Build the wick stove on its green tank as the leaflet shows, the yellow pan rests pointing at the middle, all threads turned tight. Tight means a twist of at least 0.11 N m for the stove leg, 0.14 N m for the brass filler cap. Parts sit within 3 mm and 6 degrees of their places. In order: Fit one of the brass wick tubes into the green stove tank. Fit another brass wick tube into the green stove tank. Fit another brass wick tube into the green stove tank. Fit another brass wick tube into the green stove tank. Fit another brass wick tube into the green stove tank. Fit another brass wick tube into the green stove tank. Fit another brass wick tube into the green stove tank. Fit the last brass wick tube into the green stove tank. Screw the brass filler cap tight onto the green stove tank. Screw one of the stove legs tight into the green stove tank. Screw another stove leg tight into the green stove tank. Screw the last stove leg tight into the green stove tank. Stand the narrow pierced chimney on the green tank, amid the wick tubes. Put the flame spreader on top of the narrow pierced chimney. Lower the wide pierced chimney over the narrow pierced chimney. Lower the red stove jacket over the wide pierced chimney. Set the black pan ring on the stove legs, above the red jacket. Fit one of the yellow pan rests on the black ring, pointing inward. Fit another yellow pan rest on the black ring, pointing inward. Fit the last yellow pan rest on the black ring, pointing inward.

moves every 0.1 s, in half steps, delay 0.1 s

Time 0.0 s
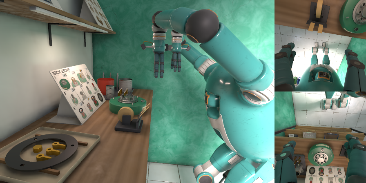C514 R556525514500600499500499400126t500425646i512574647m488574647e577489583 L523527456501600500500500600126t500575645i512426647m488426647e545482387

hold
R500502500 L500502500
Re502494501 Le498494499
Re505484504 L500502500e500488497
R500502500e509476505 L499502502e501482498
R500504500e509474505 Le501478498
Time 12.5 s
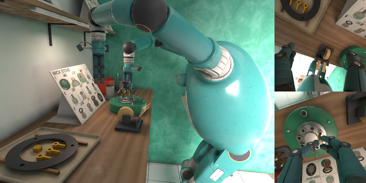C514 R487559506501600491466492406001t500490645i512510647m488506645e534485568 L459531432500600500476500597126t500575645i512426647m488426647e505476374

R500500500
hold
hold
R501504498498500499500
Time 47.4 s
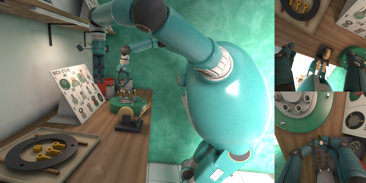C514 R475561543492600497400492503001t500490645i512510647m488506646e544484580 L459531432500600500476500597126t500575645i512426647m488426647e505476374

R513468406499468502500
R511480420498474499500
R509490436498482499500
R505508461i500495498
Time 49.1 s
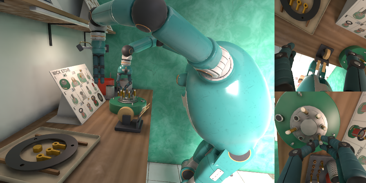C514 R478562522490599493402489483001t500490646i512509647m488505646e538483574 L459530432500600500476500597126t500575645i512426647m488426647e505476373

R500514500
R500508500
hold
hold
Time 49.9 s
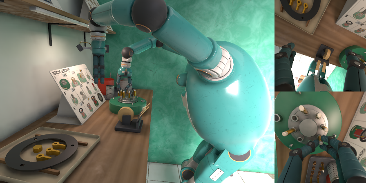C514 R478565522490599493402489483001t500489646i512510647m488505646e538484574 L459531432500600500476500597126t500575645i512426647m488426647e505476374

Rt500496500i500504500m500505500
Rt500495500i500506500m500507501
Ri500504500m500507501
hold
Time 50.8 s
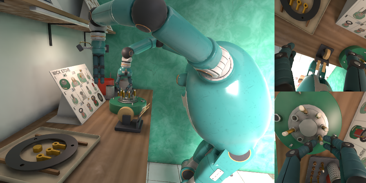C514 R478564522490599493402489483015t500483646i512515646m488515646e538484574 L459531432500600500476500597126t500575645i512426647m488426647e505476374

R500456513
R497464536500508500500i500501500m500501500
R496486568501520498500e524492524
R496510590500530497500e527502531
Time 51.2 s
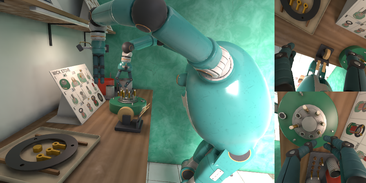C514 R477556528490599494401489487016t500483646i512516646m488516646e542481578 L459531432500600501476500597126t500575645i512426647m488426647e505476373

R495520598500532497500e527512534
R498526600501532498500e524514531
R499520598501532498500
R505524598501534498500
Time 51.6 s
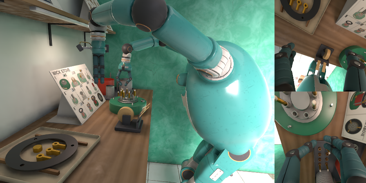C514 R476559547490599496401490508016t500483646i512516646m488516646e547483583 L459530432500600501476499597126t500575645i512426647m488426647e505476373

R505518598501534498500
R507520599501532498500
R509516599501532498500e522508520
R512512598501532498500
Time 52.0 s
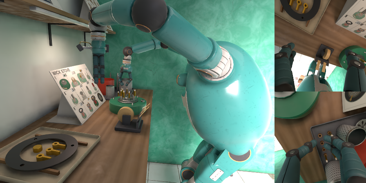C514 R477565572491600499407492536016t500483646i512516646m488516646e554487591 L459530432500600500476500597126t500575645i512426647m488426647e505476373

R512510598502532501500
R512516595502532501500
R511520587503530500500
R510524569501522498500
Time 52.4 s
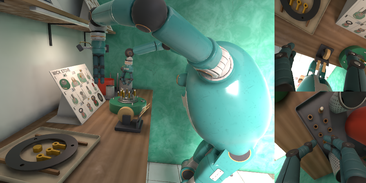C514 R479567591491600501417492555016t500483646i512516646m488516646e557489594 L459530432500600500476500597126t500575645i512426647m488426647e505476373

R507530546500512500500e500512503
R503526525
R501510508502502501500
hold
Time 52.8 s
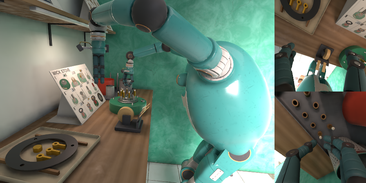C514 R481573603492600502424492564016t500483646i512516646m488516646e557493595 L459530432500600500476500597126t500575645i512426647m488426647e505476373

R500500500
hold
R500510500
R500526500
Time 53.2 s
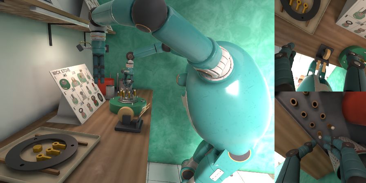C514 R481574603492600503424492564016t500483646i512516646m488516646e557493595 L459531432500600500476500597126t500575645i512426647m488426647e505476374

R500538503499500502500
R499540502
R500532500
hold
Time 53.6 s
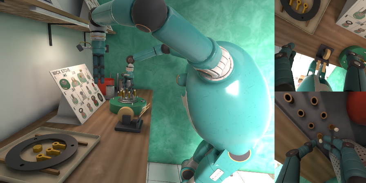C514 R481581603491600502424492564016t500483646i512516646m488516646e557496595 L459531432500600500476500597126t500575645i512426647m488426647e505476374

hold
Rt500505500i500496500m500496500
Rt500506500i500495500m500495500
Rt500506500
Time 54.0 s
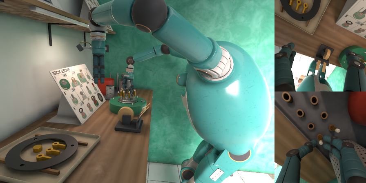C514 R481582603491600502424491564013t500485646i512515647m488515646e556497595 L459530432500600500476500597126t500575645i512426647m488426647e505476374

Rt500506500i500495500m500495500
Rt500506500i500495500m500495500
Rt500501499i500499500m500495500
Rt500500499i500500499m500495500
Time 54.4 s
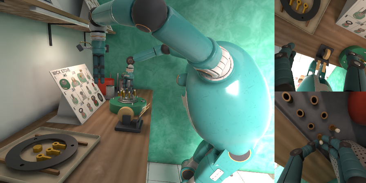C514 R481582603491600502424491564002t500491646i512512648m488508647e556497595 L459531432500600500476500597126t500575645i512426647m488426647e505476374

Rt500504499i500497499m500499500
Rt500508497i500494498m500498498
Rt500507498m500499499
hold
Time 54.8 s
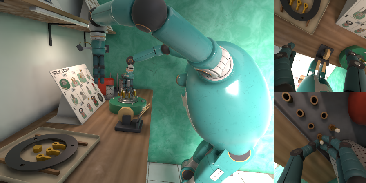C514 R481582603491600502424491564000t500492646i512512647m488506646e556497595 L459531432500600500476500597126t500575645i512426647m488426647e505476374

R500488500
R501474498
R502462491500498500500
R504456478500496500500
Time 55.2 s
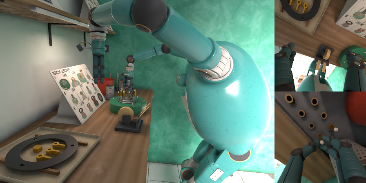C514 R481577602491600502424491564000t500492646i512512647m488505646e558495595 L459531432500600500476500597126t500575645i512426647m488426647e505476374

R509458449500484500500e513466500
R514464420501472498500
R518472405500468497500
R519480401500466497500
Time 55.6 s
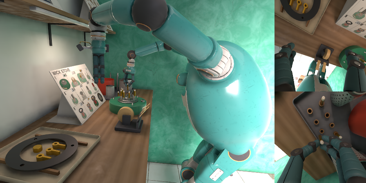C514 R484569587491600501414492549000t500492646i512512647m488505646e561488595 L459531432500600500476500597126t500575645i512426647m488426647e505476374

R519480398498464499500
R517478397498464499500e496474489
R516478398498466499500
R513476399498466499500
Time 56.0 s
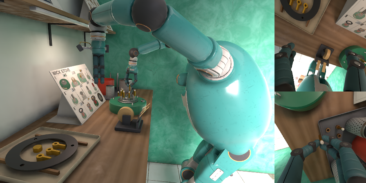C514 R488564564492600499403492525000t500492646i512512647m488505646e559483593 L459531432500600500476500597126t500575645i512426647m488426647e505476374

R512472397499466502500
R510470399499464502500e473482476
R509470401498464499500e468480470
R508474402498468499500e465482467
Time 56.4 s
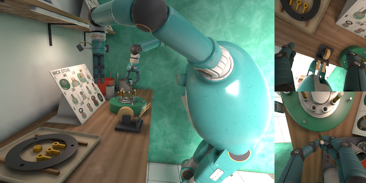C514 R491558541492600496400492498000t500492646i512512647m488505646e554480588 L459531432500600500476500597126t500575645i512426647m488426647e505476374

R507484417499474502500e469486468
R505498435499480502500e472492473
R504512460
R502524481
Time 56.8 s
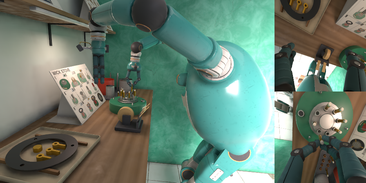C514 R492557527492600495402491483000t500492646i512512647m488505646e549477582 L459531432500600500476500597126t500575645i512426647m488426647e505476374

R499518494
hold
hold
hold
R503502502496500502500
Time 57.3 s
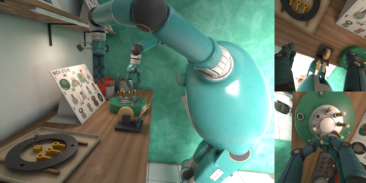C514 R492560526492600494402491483000t500492646i512512647m488505646e547479581 L459530432500600500476500597126t500575645i512426647m488426647e505476374

R505504504492500507500
R503508502
R502512501
R498516499
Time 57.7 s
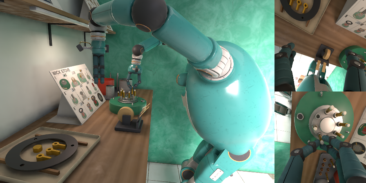C514 R493561526489599491402487484000t500492646i512512647m488505646e549480584 L459530432500600500476500597126t500575645i512426647m488426647e505476374

R498516499
R500514500
R502512501
R500508500
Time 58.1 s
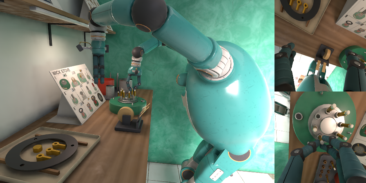C514 R493564526489599491402488484000t500492646i512512647m488505646e548481584 L459531432500600500476500597126t500575645i512426647m488426647e505476373

hold
hold
Rt500503499i500493498
Ri500494498
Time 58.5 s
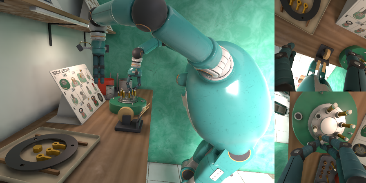C514 R493565526489599491402488484000t500493646i512512647m488505646e548482584 L459531432500600500476500597126t500575645i512426647m488426647e505476374

Rt500501500i500498500
Rt500499500i500501500m500501500
Rt500498500i500502500m500503500
Rt500497499i500504499m500504500
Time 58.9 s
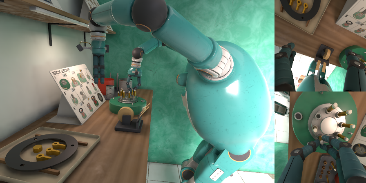C514 R493565526489599491402488484001t500491646i512513648m488506646e548482584 L459531432500600500476500597126t500575645i512426647m488426647e505476374

Rt500496499i500505499m500505500
Rt500493500i500505500m500507501
Rt500494500i500501500m500506501
Ri500498500
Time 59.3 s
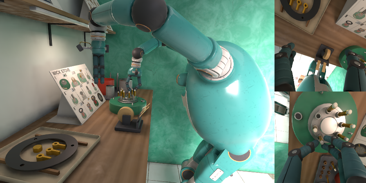C514 R493565526489599491402488484010t500487645i512517647m488511646e548482584 L459531432500600500476500597126t500575645i512426647m488426647e505476374

hold
R500498500m500502500
R500486500m500501500
R499472502
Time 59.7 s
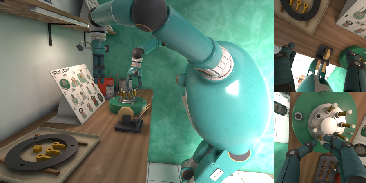C514 R493564526489599491402488484015t500483645i512516647m488515646e548481584 L459531432500600500476500597126t500575645i512426647m488426647e505476374

R495460509500502500500
R492458517498506499500t500499500i500501500m500501500
R489476524500518497500
R487496530501530496500e503492500
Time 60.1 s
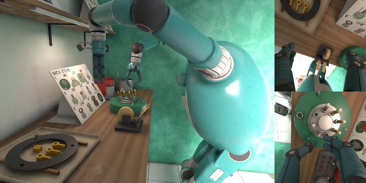C514 R491556529489599491401488490016t500483645i512516647m488516646e551479585 L459530432500600500476500597126t500575645i512426647m488426647e505476374

R485508532499536494500e498496499
R485510529500538497500
R486514527501538496500
R485512529501536496500
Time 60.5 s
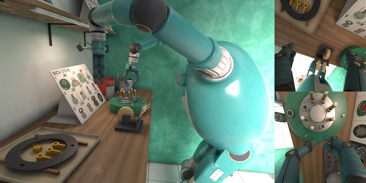C514 R488558535490599494402491515017t500482645i512516647m488516646e551479585 L459531432500600500476500597126t500575645i512426647m488426647e505476374

R485514529500536497500
R485514529500536497500
R485514529502536497500
R486514527502538497500e491502493
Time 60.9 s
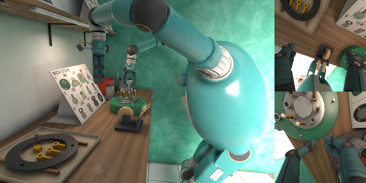C514 R485561543492600497411495545017t500482645i512516647m488516646e549481585 L459530432500600500476500597126t500575645i512426647m488426647e505476374

R485512526501538498500e494502495
R483512528501536498500e494502495
R485514529501536498500e494502495
R483508528501536498500
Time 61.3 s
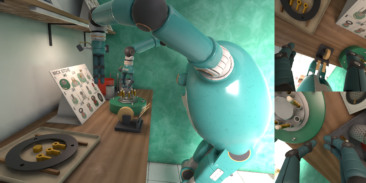C514 R482564548494600499425496566017t500482645i512516647m488516646e548481584 L459531432500600500476500597126t500575645i512426647m488426647e505476374

R482506529501536498500
R482508529501538498500
R482508529503538500500
R482508529503536500500
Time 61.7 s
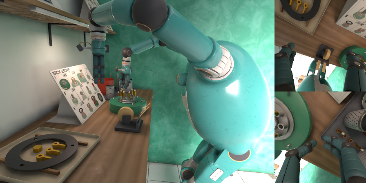C514 R477566555495600502450496586017t500482645i512516647m488516646e546483582 L459531432500600500476500597126t500575645i512426647m488426647e505476374

R481504528503536500500
R481504528503538500500
R481504528503538500500
R481504528502536501500e487500487
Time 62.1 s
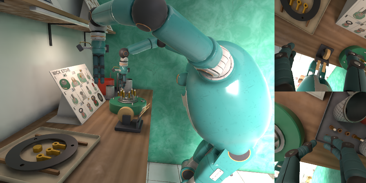C514 R473567562497600504476495597017t500482645i512516647m488516646e543485581 L459531432500600500476500597126t500575645i512426647m488426647e505476374

R481504528503536502500e487500487
R479504527504536501500
R479506527503536500500
R482512526503534502500
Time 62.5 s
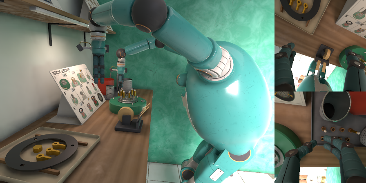C514 R468568568498600507504493600017t500482645i512516647m488516646e540487578 L459530432500600500476499597126t500575645i512426647m488426647e505476373

R486524522503526502500
R488532516502514501500
R494522508500506500500
hold
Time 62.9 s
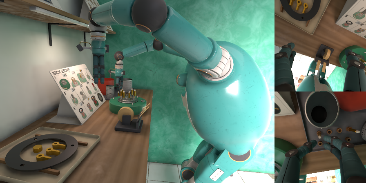C514 R466573572498600508517492598017t500482645i512516647m488516646e538490576 L459531432500600500476500597126t500575645i512426647m488426647e505476373

R500498500
hold
R500502500
R501518498
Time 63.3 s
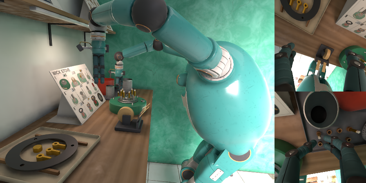C514 R466573572498600508517492598017t500482645i512516647m488516646e537491576 L459530432500600500476500597126t500575645i512426647m488426647e505476374

R504536495500500503500
R502542497
R502538501
R500524500e494508495
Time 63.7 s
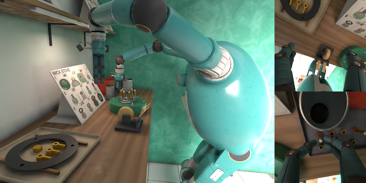C514 R466581571497600508517492598017t500482645i512516647m488516646e537495577 L459531432500600500476500597126t500575645i512426647m488426647e505476374

hold
hold
Rt500504500i500495500m500496500
Rt500505500i500494500m500495500
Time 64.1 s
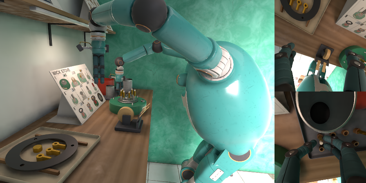C514 R466582571497600508517492598017t500482645i512516647m488516646e536495576 L459530432500600500476500597126t500575645i512426647m488426647e505476374

Rt500505500
Rt500505500i500494500m500495500
Rt500505500i500494500m500495500
Rt500505500i500494499m500495500
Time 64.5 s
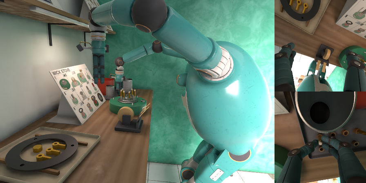C514 R466582571497600508517492598005t500488646i512510647m488510647e536495576 L459531432500600500476500597126t500575645i512426647m488426647e505476374

Rt500499500i500499499m500495500
Rt500503498i500496498m500499499
Rt500505497i500493497m500498498
Ri500494498m500499499
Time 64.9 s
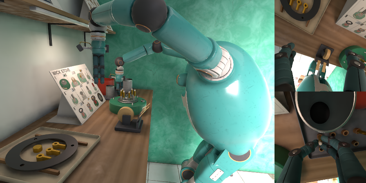C514 R466582571497600508517492598001t500489645i512510647m488506646e537495576 L459531432500600500476500597126t500575645i512426647m488426647e505476374

R500498500
R500488500i500494498
R501474498t500504499
R502462494
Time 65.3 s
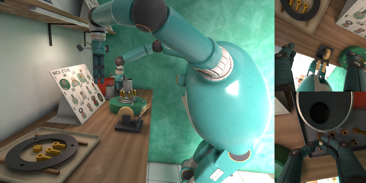C514 R466580571497600508517492598000t500490645i512509647m488505645e537493577 L459531432500600500476500597126t500575645i512426647m488426647e505476374

R505454486500498500500
R517452462498492499500
R528454435498484499500
R536460419500480500500e515450494
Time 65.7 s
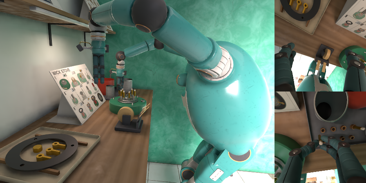C514 R469571565497600507513493599000t500490645i512510648m488505645e539488577 L459531432500600500476500597126t500575645i512426647m488426647e505476374

R540464412500480500500
R539462411498480499500
R538460413500480497500
R535458413500480500500
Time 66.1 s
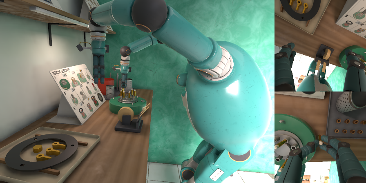C514 R478562546496600507497493600000t500490645i512510648m488505645e542478576 L459531432500600500476500597126t500575645i512426647m488426647e505476374

R532462416500480500500
R525476428498484499500e494474472
R520496445498490499500
R513514467
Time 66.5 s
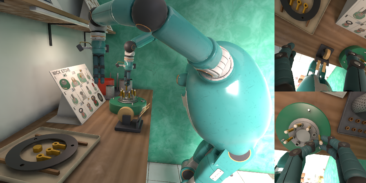C514 R485556528495600507484493598000t500490645i512510648m488505645e542471570 L459530432500600500476500597126t500575645i512426647m488426647e505476374

R504524488
R500518497
R500506500
hold
